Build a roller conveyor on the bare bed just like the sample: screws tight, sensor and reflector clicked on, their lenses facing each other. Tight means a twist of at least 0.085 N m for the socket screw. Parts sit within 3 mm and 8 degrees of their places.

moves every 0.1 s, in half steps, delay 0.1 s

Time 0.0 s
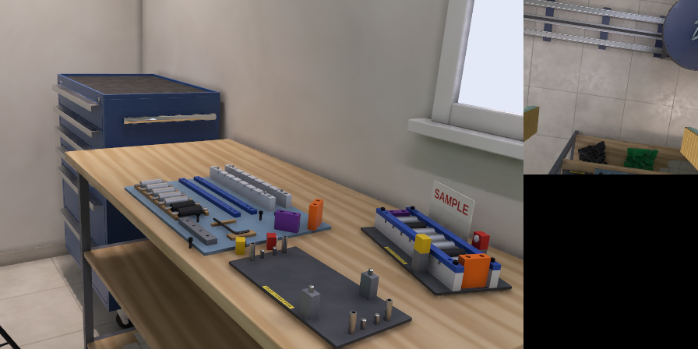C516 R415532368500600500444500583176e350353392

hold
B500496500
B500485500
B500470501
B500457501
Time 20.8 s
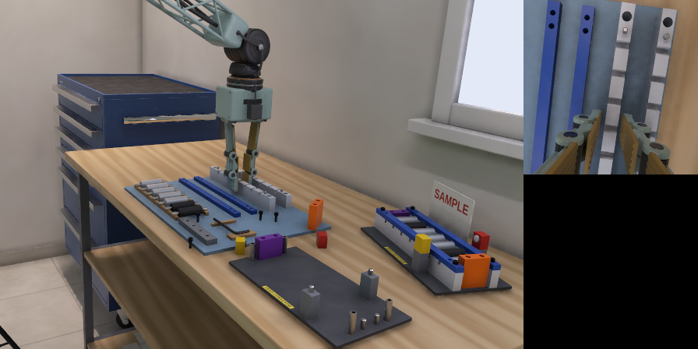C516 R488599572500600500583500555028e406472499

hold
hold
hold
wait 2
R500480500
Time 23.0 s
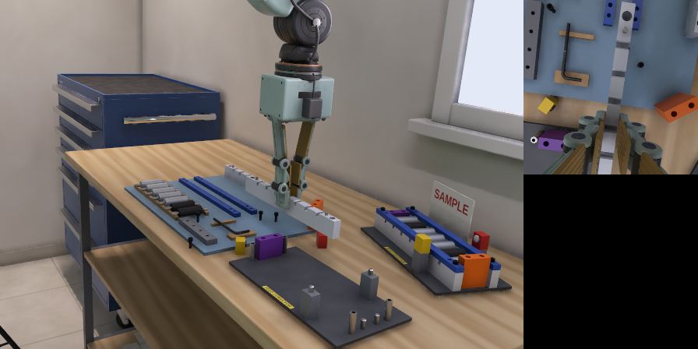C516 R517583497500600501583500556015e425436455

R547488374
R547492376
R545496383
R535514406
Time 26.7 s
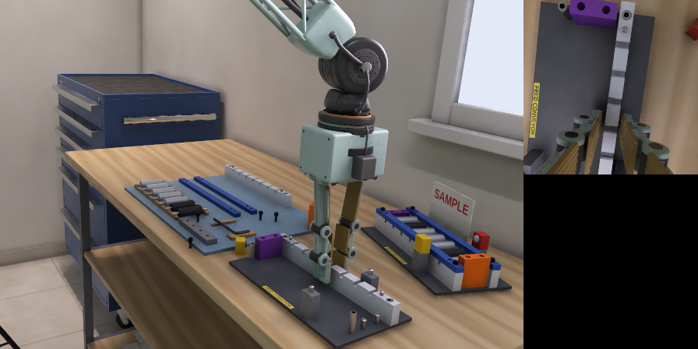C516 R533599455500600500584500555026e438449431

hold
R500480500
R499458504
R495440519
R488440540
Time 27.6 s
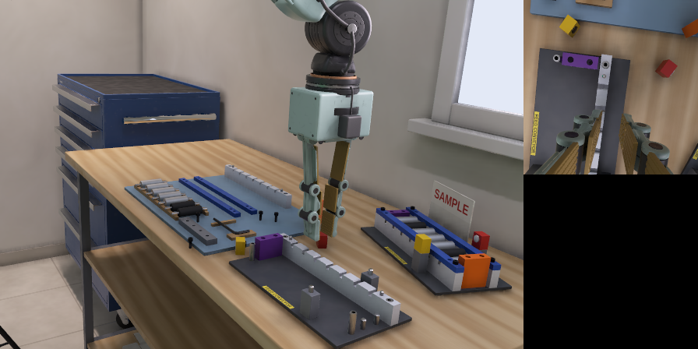C516 R527586475502600500583498555026e431438443

R462498631502500499500
R464500631502500499500
R463500633504500499500
R461498633505500497500
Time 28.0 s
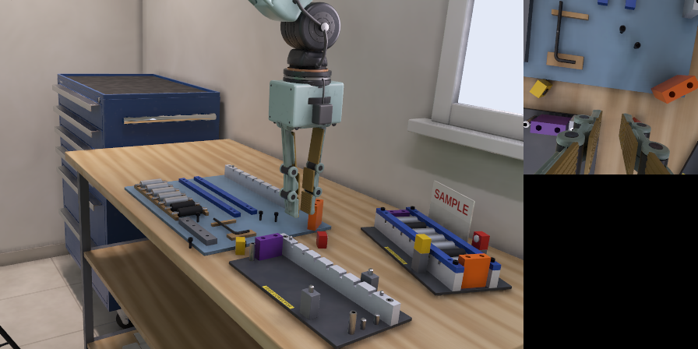C516 R519585503503600501583497555026e425440459

R464500631
R462500631505500497500
R464500631
R464500631505498497500
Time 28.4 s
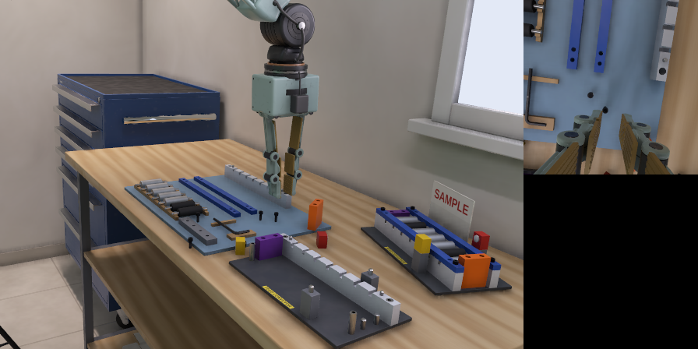C516 R511585531505600503584495555026e418445474

R463502633505498497500
R463500633505500497500
R462498631505500497500
R465502627505500497500
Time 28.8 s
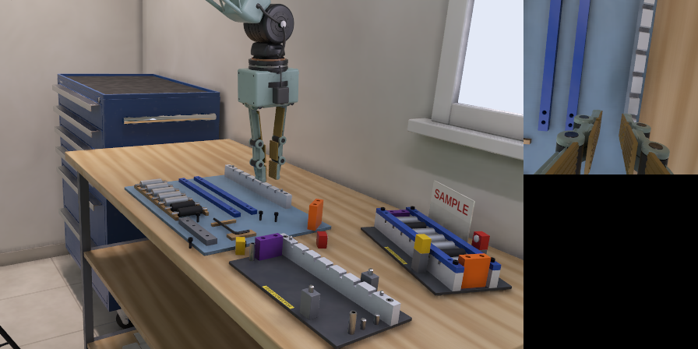C516 R503585559506600504583493555026e411456489

R469506610505500497500
R478510589505498497500
R489518555
R496524526504500499500
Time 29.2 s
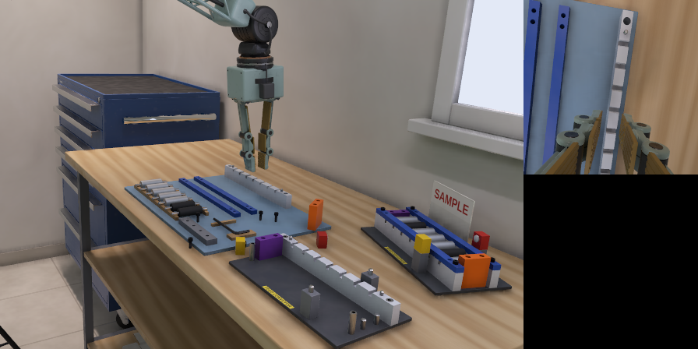C516 R498586578507600505583491555026e406470499

R500518508
hold
hold
R502500499
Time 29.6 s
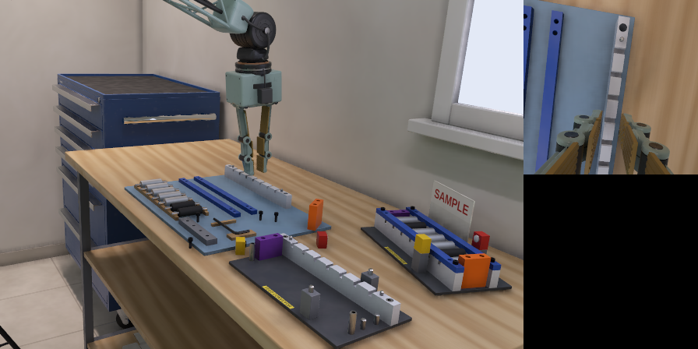C516 R498589579508600506583490555026e406472499

hold
hold
R500510500
R500524500
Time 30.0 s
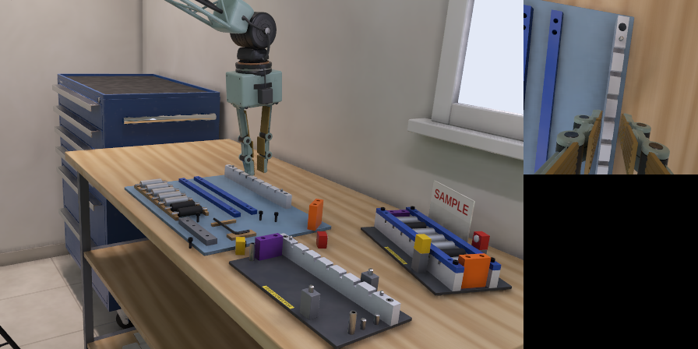C516 R498589579508600506583490555026e406472499

R500540500
R500544500
R502536500
R502524500
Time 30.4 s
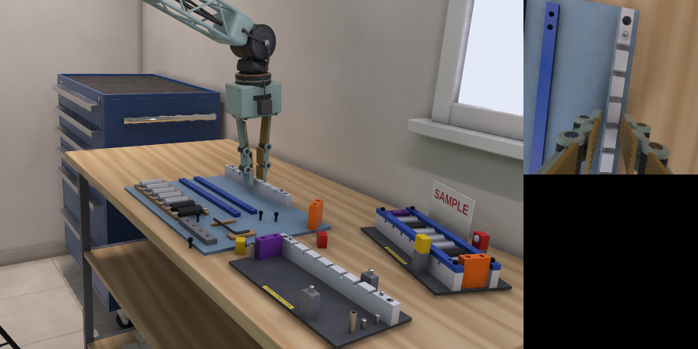C516 R498597579507600506583491555026e407478499

R500510500
hold
hold
R500500500500500500481
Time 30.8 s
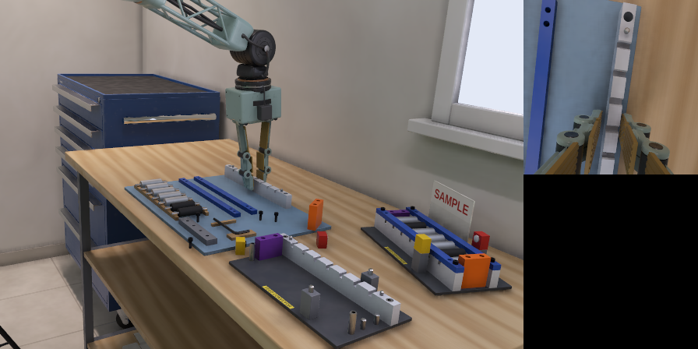C516 R498598579507600506583490555026e407480499

hold
hold
hold
hold
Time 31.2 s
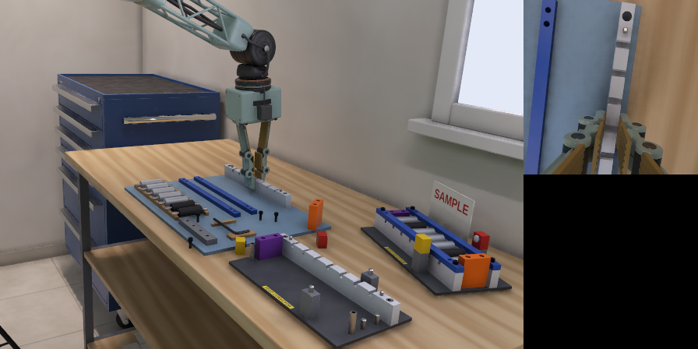C516 R498599579507600506583490555016e407480499

hold
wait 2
R500480500
R500456498
R501426486
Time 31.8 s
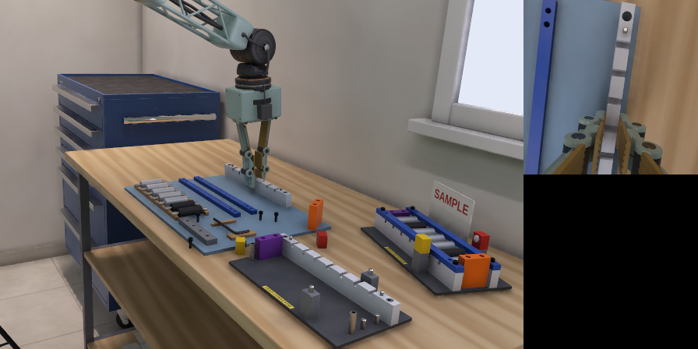C516 R498595579508599506583490555015e407476499

R506416468
R509426438
R512450410499500504500
R516478384
